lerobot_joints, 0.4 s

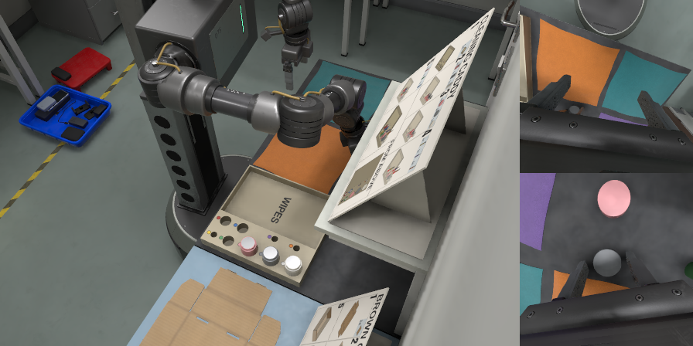R joints 95 8 -114 95 -60 -12 -26, 554 -46 23, 26 10 -96, 38 -93 0, 62. L joints 118 4 -89 134 -72 22 -136, 315 40 214, 0 0 -100, 0 100 0, 110. Torso joints 687. Base. Camera 735 -1026 1253, -29 53 -80, 92 39 -8
{"right_j1.pos": 94.5, "right_j2.pos": 8.4, "right_j3.pos": -113.5, "right_j4.pos": 95.3, "right_j5.pos": -59.9, "right_j6.pos": -12.0, "right_j7.pos": -26.3, "right_grip.pos": 57, "left_j1.pos": 118.1, "left_j2.pos": 4.4, "left_j3.pos": -89.3, "left_j4.pos": 134.2, "left_j5.pos": -71.6, "left_j6.pos": 21.7, "left_j7.pos": -136.4, "left_grip.pos": 100, "t1.pos": 687.2, "forward.pos": 0.0, "left.pos": 0.0, "turn_left.pos": 0.0}

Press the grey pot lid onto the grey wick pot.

{"right_j1.pos": 93.5, "right_j2.pos": 8.2, "right_j3.pos": -114.0, "right_j4.pos": 94.3, "right_j5.pos": -59.1, "right_j6.pos": -12.7, "right_j7.pos": -27.1, "right_grip.pos": 57, "left_j1.pos": 118.1, "left_j2.pos": 4.4, "left_j3.pos": -89.3, "left_j4.pos": 134.1, "left_j5.pos": -71.6, "left_j6.pos": 21.7, "left_j7.pos": -136.5, "left_grip.pos": 100, "t1.pos": 687.2, "forward.pos": 0.0, "left.pos": 0.0, "turn_left.pos": 0.0}
